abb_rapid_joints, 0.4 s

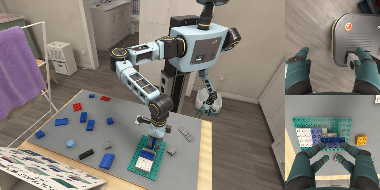R joints 102 91 -112 106 -93 81 60, 386 -461 909, -1 1 -100, -70 71 1, 35, tips 18 -24 131, 19 26 131, -19 18 129, -19 -17 129. L joints -35 -7 24 69 -154 42 -134, 58 268 469, 0 -17 -98, 0 -98 17, 112, tips 19 66 131, 19 -66 131, -19 -66 131, -19 66 131. Torso joints 700. Base. Camera 722 -704 1499, -70 35 -62, 43 90 3
T_ROB_R: MoveAbsJ [101.8,91.4,-111.6,105.9,-92.5,80.9,60.2], vmax, fine, tool0;
T_ROB_R: g_MoveTo 34.6;
T_ROB_R: Set_thumb [18.5,-24.5,131.1];
T_ROB_R: Set_index [18.6,26.4,131.1];
T_ROB_R: Set_middle [-18.6,17.6,128.9];
T_ROB_R: Set_ring [-18.6,-17.0,129.0];
T_ROB_L: MoveAbsJ [-34.7,-7.2,23.9,69.4,-154.0,42.2,-134.4], vmax, fine, tool0;
T_ROB_L: g_MoveTo 111.7;
T_ROB_L: Set_thumb [18.6,66.1,131.1];
T_ROB_L: Set_index [18.6,-66.1,131.1];
T_ROB_L: Set_middle [-18.6,-66.1,131.1];
T_ROB_L: Set_ring [-18.6,66.1,131.1];
Set_torso [699.5];
Set_base [0.0,0.0,0.0];

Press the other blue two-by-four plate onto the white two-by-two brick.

T_ROB_R: MoveAbsJ [99.6,91.0,-112.9,105.2,-93.1,78.0,60.9], vmax, fine, tool0;
T_ROB_R: g_MoveTo 19.5;
T_ROB_R: Set_thumb [18.5,-21.0,130.1];
T_ROB_R: Set_index [18.6,20.4,130.2];
T_ROB_R: Set_middle [-18.6,20.1,129.9];
T_ROB_R: Set_ring [-18.6,-19.5,130.0];
T_ROB_L: Set_index [18.6,-66.1,131.0];
T_ROB_L: Set_middle [-18.6,-66.1,131.0];
T_ROB_L: Set_ring [-18.6,66.1,131.0];
Set_base [-0.1,-0.1,0.0];
